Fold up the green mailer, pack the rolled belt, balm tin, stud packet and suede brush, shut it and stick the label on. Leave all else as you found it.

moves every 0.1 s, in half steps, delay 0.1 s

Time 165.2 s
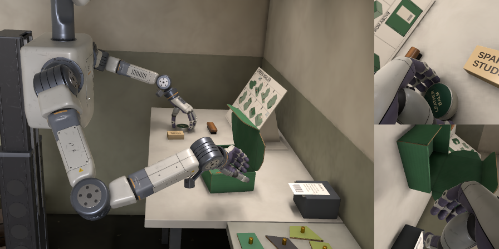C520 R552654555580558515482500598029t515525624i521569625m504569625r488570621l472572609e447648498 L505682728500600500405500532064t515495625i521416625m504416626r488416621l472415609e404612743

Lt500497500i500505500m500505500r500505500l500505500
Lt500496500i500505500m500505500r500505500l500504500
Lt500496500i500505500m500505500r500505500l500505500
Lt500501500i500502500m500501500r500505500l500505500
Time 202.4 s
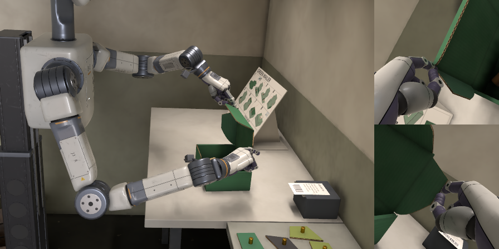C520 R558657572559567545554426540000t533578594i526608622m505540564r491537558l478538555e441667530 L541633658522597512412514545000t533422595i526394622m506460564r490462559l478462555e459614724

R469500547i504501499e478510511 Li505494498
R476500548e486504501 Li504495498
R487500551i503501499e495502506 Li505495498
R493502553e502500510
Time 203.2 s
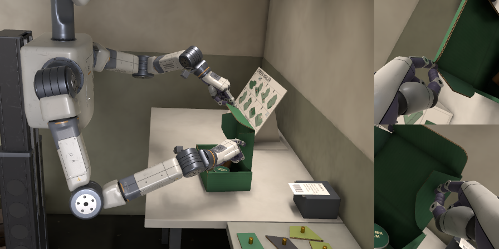C520 R550657587559567546553426541000t533578594i531609621m505540564r491537558l478538555e436669533 L541633658522597512412514545000t533422595i529389621m506460564r490462559l478462555e459614724

Ri501502499 Li503498498
R501500498
R503500474i500502500 Li502498499
R508500449i499502500 L500500500
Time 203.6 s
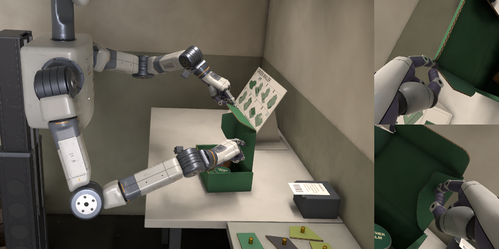C520 R550657587558567546553426541000t533578594i531610621m505540564r491537558l478538555e436669533 L541633657522597512412514545000t533422595i531388620m505460564r490462559l478462555e459614724

R519502436 L496500517i501499500
R532502438i498501500 L492500535i500501500
R541500443i498499500 L492500535i498502501
R541500453 Li497503501
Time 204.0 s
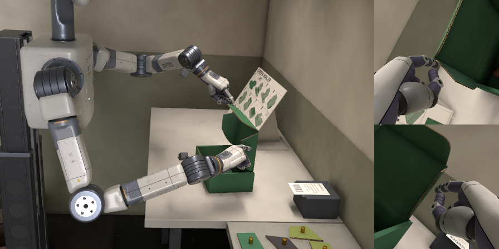C520 R555658574558567546553426541000t533578594i530612621m505540564r491537558l478538555e438666525 L540633661522597512412514545000t533422595i532388620m506460564r490462559l478462555e456613726

R528500469
hold
hold
hold
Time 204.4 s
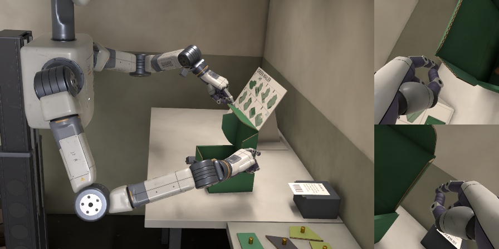C520 R560658569558567546553426541000t533578594i529610621m505540564r491537558l478538555e443664522 L539633662522597512412514546000t533422595i529390621m506460564r490462559l478462555e455613727

hold
hold
hold
R499500502 L499500502
hold
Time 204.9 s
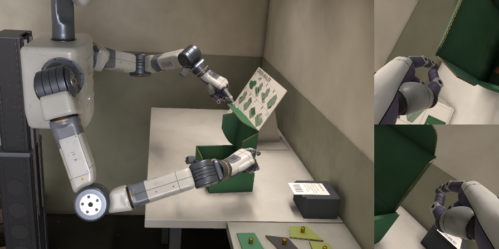C520 R559658569558567546553426541000t533578594i529610621m505540564r491537558l478538555e443664522 L539633662522597512412514546000t533422595i529390621m506460564r490462559l478462555e455613727

hold
hold
hold
Lt500501502i499500501m500500501
Lt499516516i497501502m500502512r500502504l501501500
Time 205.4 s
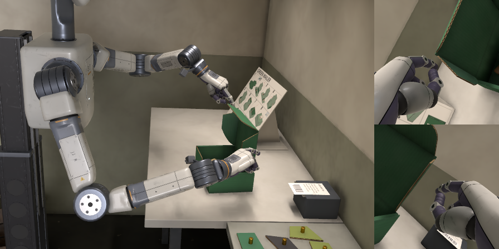C520 R559657569558567545553426541000t533578594i529610621m505540564r491537558l478538555e443664522 L539633663522597512412514546000t533422595i529390621m505460564r490462559l478462555e455613727

Lt494543530i495503503m499490541r500504524l502505512
Lt489569528i494504502m499459557r498475557l500494541
Lt486573514i495504501m498435547r496439558l495459553
Lt487553501i497502501m499443523r498435538l492431534
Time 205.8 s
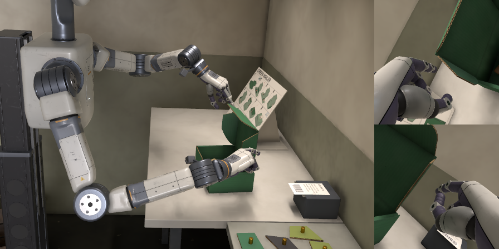C520 R559657569558567545553426541000t533578594i529610621m505540564r491537558l478538555e443664522 L539633663522597512412514546040t526472626i523393624m504441614r489459601l477466582e455613727

Lt492528495m500470504r500456509l496443510
Lt496511497m500488499r501481498l497468494
Lr500489498l500489496
Lt500501500l499494497
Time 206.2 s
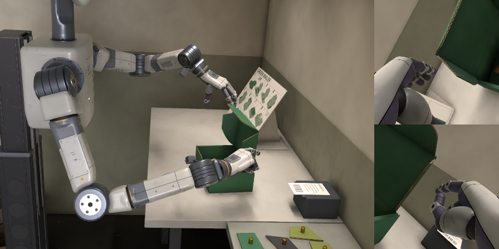C520 R559657569558567545553426541000t533578594i529610621m505540564r491537558l478538555e443664522 L539633663522597512412514546096t515512623i521394624m504395625r488399622l472399604e455613727

Lm500499500
Rt500498503i500499501m500500501
Rt499485516i498499502m500498512r500498504l500499501
Rt493453531i495497502m500510541r499499529l502496514
Rt488426528i493496502m499541557r497526558l500505539
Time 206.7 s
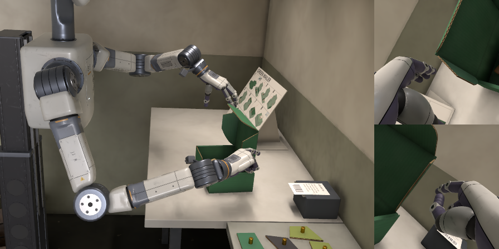C520 R559657569558567545553426541000t533575598i528610622m505539566r491537559l478537555e443664522 L539633663522597512412514546096t515512623i521394624m504393625r488394622l472397603e455613727

Rt487432515m499565547r497556558l495539552
Rt487450500i497498501m499557523r498569534l493569534
Rt492474495m499530504r500543509l496558511
Rm500512499r500519499l496534494
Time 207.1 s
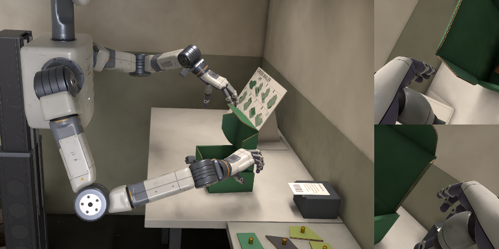C520 R559657569558567546553426541086t520500626i522607624m504595626r487583623l477569609e443664522 L539633663522597512412514546096t515512623i521394624m504393625r488394622l472397603e455613727

Rr500509499l499512495
hold
Rm500501500r500505499
hold
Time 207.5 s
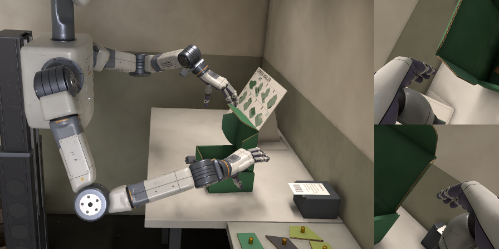C520 R559657569558567545553426541096t515488623i521606624m504606625r488606622l472604603e443664522 L539633663522597512412514546096t515512623i521394624m504393625r488394622l472397603e455613727

hold
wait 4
R510482510494494521500t500515502i500493501m500491500r500491500l500493504 L514506499486500507500t500492501i500508501m500509500r500508500l500507504
R519466521489486542500t500519502i500489501m500488500r500488500l500490505 L527514496473498514500t500489501i500512501m500512500r500512500l500510505
R526454522484484554500i500486500m500488500r500488500l500490505 L535522498466498519500t499487501i500514501m500512500r500512500l501510505
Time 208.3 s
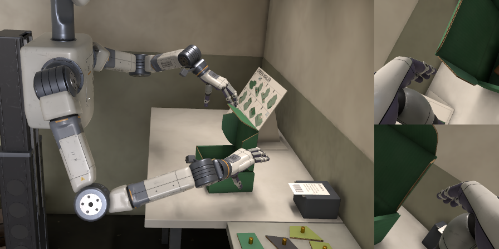C520 R559657570555570546556429543096t515490623i521604625m504605625r488605622l472602604e445663521 L540633662521597509412514545096t516511624i521396625m504395625r488395622l472398604e455613727

R525460523483484556500t500513500i500488500m500488500r500488500l500489503e608430501 L535524498466498519500t499488500i500512500m500512500r500512500l501511503e509510489
R524454522484484554500t500513500i500488500m500488500r500488500l500489502 L534520497464498519500t500488500i500512500m500512500r500512500l500511502e510510488
R524456525484484554500t500512500i500487500m500488500r500488500l500487501 L532518495465498518500t500488500i500511500m500512500r500512500l500513501
R525456523484484554500t500505500i500488500m500488500r500488500l500496500 L532522495465498518500t500488500i500512500m500512500r500512500l500504500
